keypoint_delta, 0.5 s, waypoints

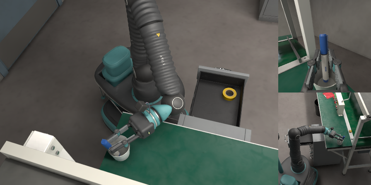R -143 689 304, -82 0 -57, -57 1 82, 19. Camera 1014, -7 81 58, 100 9 0

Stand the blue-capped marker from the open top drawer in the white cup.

R500500500510499486490500514
